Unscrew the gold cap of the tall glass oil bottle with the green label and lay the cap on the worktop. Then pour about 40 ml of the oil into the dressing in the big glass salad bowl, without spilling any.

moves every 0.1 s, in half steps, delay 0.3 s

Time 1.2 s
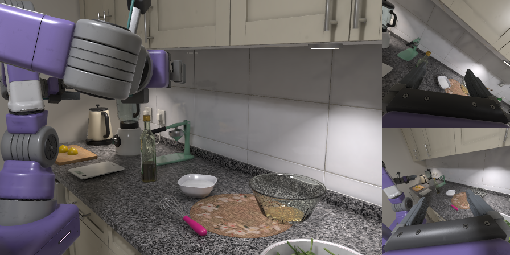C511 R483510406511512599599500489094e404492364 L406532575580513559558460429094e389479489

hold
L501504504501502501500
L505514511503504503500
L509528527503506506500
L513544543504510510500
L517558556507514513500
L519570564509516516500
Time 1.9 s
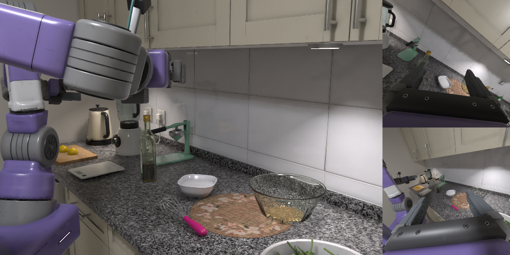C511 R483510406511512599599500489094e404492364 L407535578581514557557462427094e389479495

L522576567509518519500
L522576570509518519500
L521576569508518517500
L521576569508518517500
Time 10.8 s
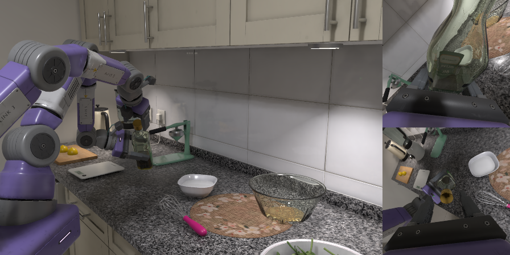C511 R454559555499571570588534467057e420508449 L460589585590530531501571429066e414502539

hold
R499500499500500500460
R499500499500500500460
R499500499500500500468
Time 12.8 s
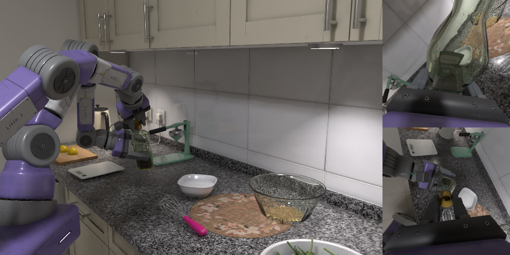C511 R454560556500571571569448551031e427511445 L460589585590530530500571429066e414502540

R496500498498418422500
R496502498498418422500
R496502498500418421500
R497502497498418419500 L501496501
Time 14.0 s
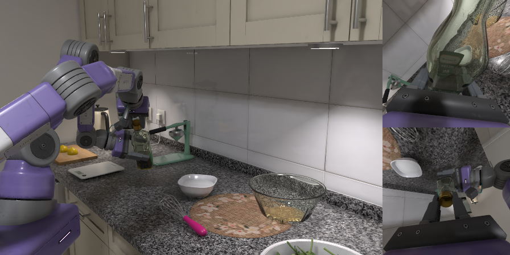C511 R454560556499570572402512487031e438520441 L460589585590530531500571430066e414502540

R500504497500420418500e513522499
R500502497500420418500
R501502499500422421500
R501500499501434434500
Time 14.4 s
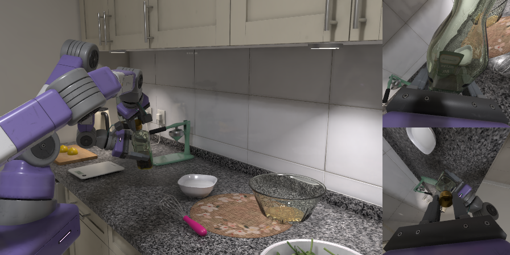C511 R454560556498570571447560439031e440524441 L460589585590530531501571430066e414502539

R500500497502448449500
R500496494499470470500
R500492492500490489500
R499492493
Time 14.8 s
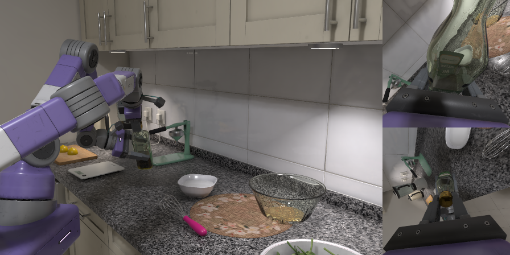C511 R454560556499571571518570431031e442527441 L460589586590530531501571430066e414501539

R499496496500500500500
hold
R500500500
hold
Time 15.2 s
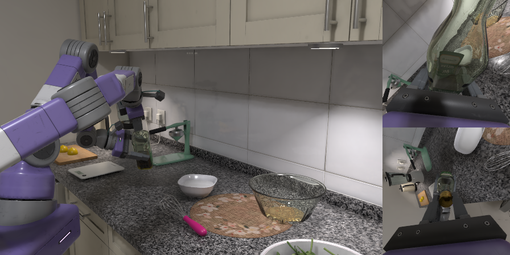C511 R454559555499571571530568433031e442526440 L460588585590530531501571429066e414501539

R500496494
R500490489
R499476476
R500464465
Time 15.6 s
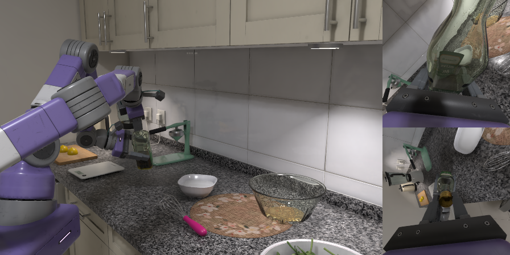C511 R454559555499571570530567433031e442526440 L460589585590530531501571429066e414502539

R502454449
R502456441497502503500
R506482442493504504500 L499498499501500499500
R509514451487508507500e508494471 L500498500
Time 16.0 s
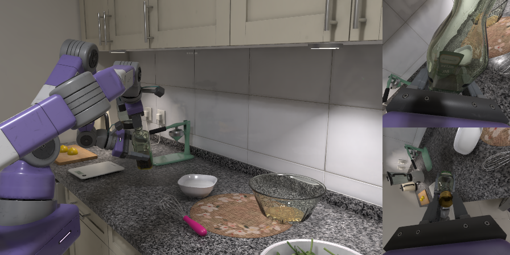C511 R454553549499571571531567433031e444521433 L460589585590530531501571429066e414502539

R511556462480512508500e510508488
R511586471476514509500
R514604474474516511500
R515608475473516512500
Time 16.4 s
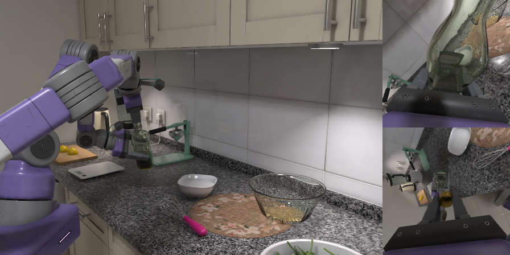C511 R456552538499575566525564427031e445519426 L460589586590530531501571429066e414502539

R515610475473516512500
R515608475473518509500
R515608475474520508500
R515608475473520506500
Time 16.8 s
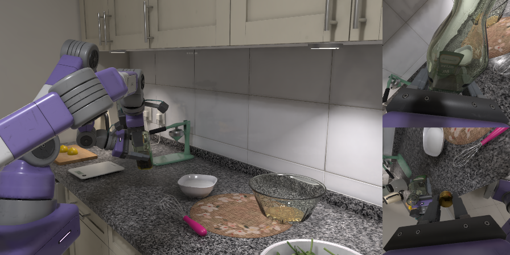C511 R459574532499587550511550414031e447524429 L460589585590530531501571429066e414502539

R515606475474518505500e503546533
R515604475474518505500
R512602478474518505500
R508598482473514503500
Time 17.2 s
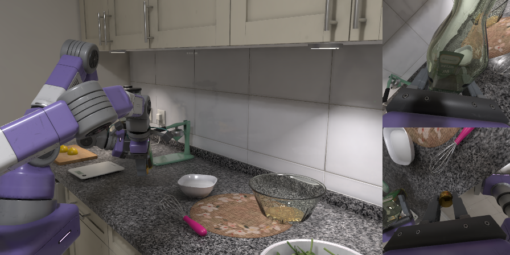C511 R462597527500595532496532405031e447532436 L460589586590530531501571429066e414502539

R505594485476512501500
R503588489477510499500
R502574493482506501500
R499558496486504500500
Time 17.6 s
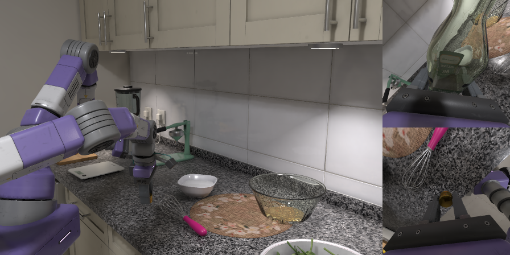C511 R464619523499599513484513402031e445543446 L460589586590530531501571429066e414502539

R500540497492502500500
R500526497
R500514500
R500508500
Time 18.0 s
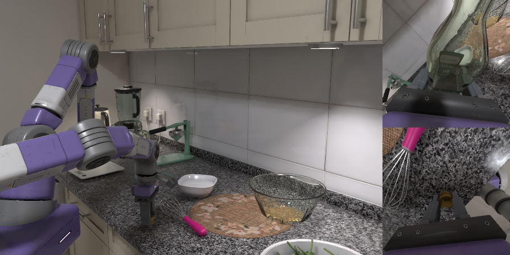C511 R464633521500600501480501402031e441553453 L460589586590530531501571429066e414502539

hold
hold
R500502500500500500521
hold
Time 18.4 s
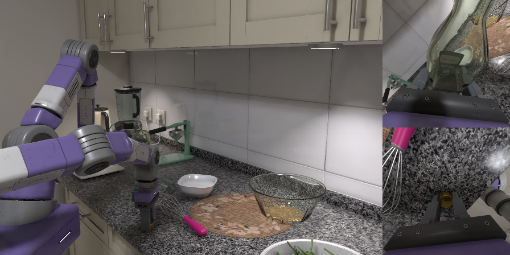C511 R465636521500600500480500402031e441554454 L460589586590530531501571429066e414502539

hold
hold
hold
hold
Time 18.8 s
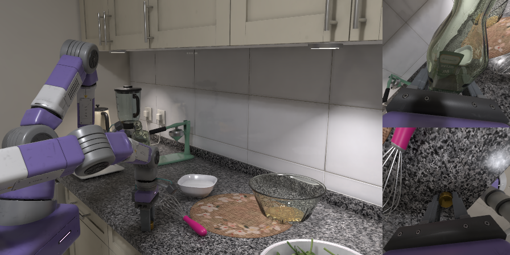C511 R465636521500600500480500402031e441555454 L460589585590530531501571429066e414502539

R500492500 L503496494497500500500
R500482500 L512496489494502500500
R500464497 L528494477489504500500
R499446493500500497500 L544490465480504502500
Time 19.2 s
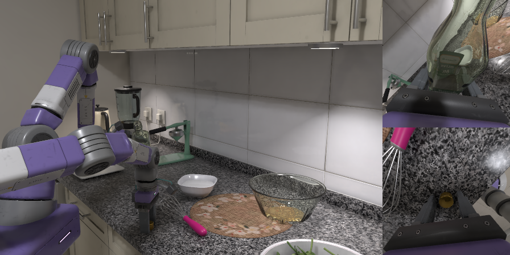C511 R465637521500600500480500402052e441555454 L460589586590530531501571429066e414502539

R503434480504502493540 L558486451472506502500
R505434462509502489540e529424437 L567482440467508500500
R509442442512500483540e532418415 L571478433466510502500
R511452424515500478540 L573474429465510503500
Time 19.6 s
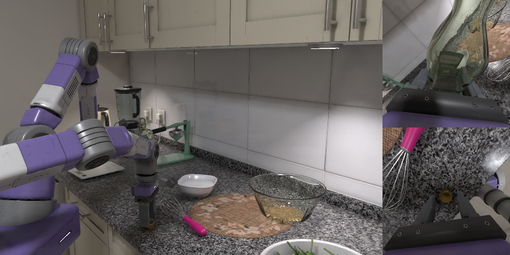C511 R465628521501600500480501402052e443546450 L467588580591534525498561421066e414498535

R511462410518500475530 L572474427463508502500
R510466406518500475500 L569480427463508502500
R507468405516498474500 L566490427465510503500
R508466407516500474500 L564502428463510505500
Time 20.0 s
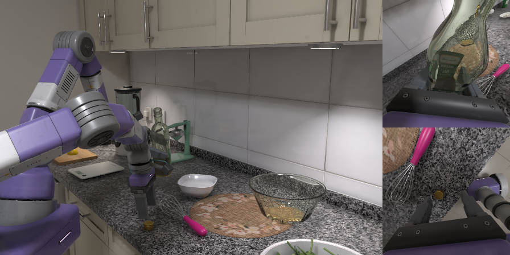C511 R467616507515598510480514403085e448526430 L483583566591540508492538408066e413493529

R509466404518500472500e466430414 L563510427462508506500
R509466404518500472500e467444413 L562512425463508507500
R507468411516500476500e471460414 L557512424464510506500
R508470421515500478500 L556510425464510506500
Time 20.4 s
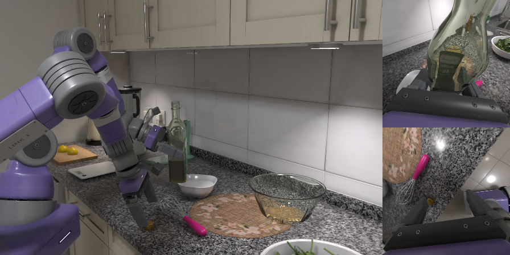C511 R470609487534591524484530406094e442509411 L497583550590543491485511402066e417494528

R506476439513500482500 L554506429463508507500
R504482461507500487500 L554502429464508509500
R504490477504500493500 L552498429463508510500
L549496432463508510500
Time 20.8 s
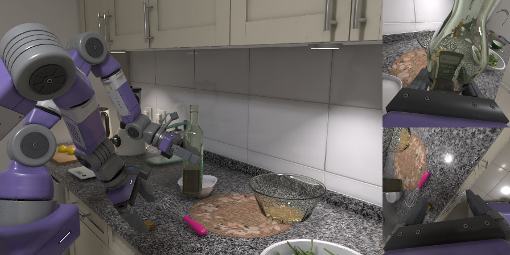C511 R471602469550580534491544411094e437503394 L510586535586542473478483404066e425499529

L549492435463508510500
L547490436464510512500
L547486439464510512500
L546484443464508512500
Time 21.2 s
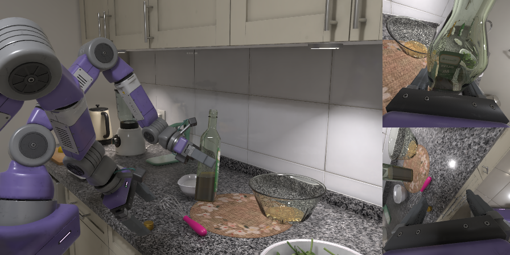C511 R472600465553576537493547412094e436502390 L521586520581539457475456414066e433503529

L544488448466506513500
L541494453467506512500
L538504459470508512500
L535514464473508512500
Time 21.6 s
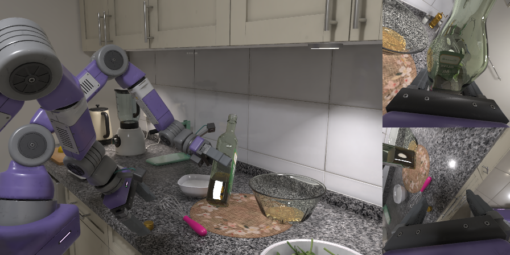C511 R472600465553577537493547412094e436503391 L532583507575532442475433430066e441509528

L533520468474506511500
R499500499 L532522473477504511500
L532522475476506512500
L532520475476506512500
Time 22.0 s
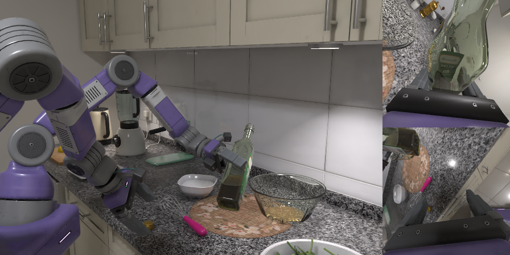C511 R472600465553577537493547412094e436503391 L540585499569525432478418448066e450518527

L533520477476506512500
L535520478477506511500
L532518481477504511500
L529516487478504509500
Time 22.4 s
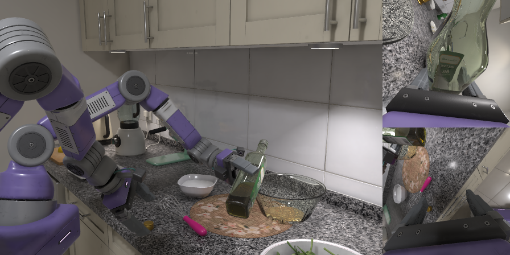C511 R472600465553577537493547412094e436502391 L547591493564518425484408464066e457530526

L523510489483504508500
L516506493489502505500
L507500496
L501500499
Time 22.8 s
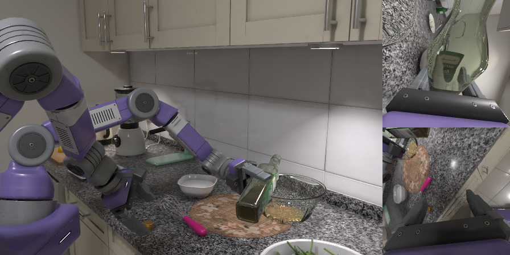C511 R472600465553577537493547412094e436502391 L554595490559510420489403480066e463542525

L500498500499500501500
hold
hold
hold
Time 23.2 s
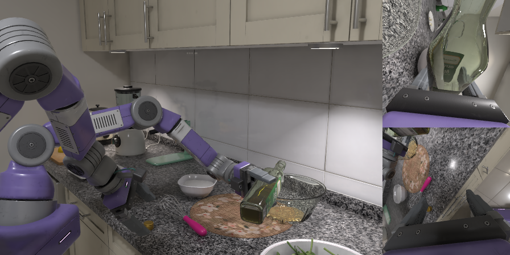C511 R472600465553577537493547412094e436502391 L556596489559508420491402483066e464544524

L499486499491500503500
L497474497484500507500
L497468497483500511500
L497468497483500511500
